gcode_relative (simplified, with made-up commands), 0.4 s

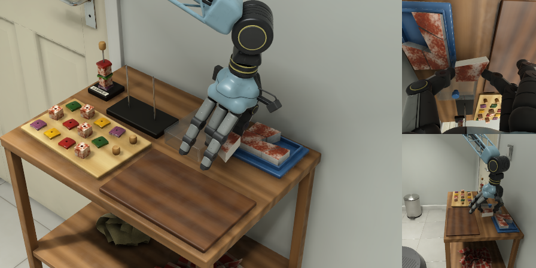R 773 160 80, -11 10 -99, -94 -34 7, 55, tips 0 -41 176, 30 106 170, 0 37 178, -30 105 171. Camera 146 -836 967, 39 70 -60, 87 -49 1

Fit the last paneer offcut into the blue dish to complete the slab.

G91 G1 X56.5 Y-12.1 Z-1.7 A0.4 B0.1 C-35.4 S40.5
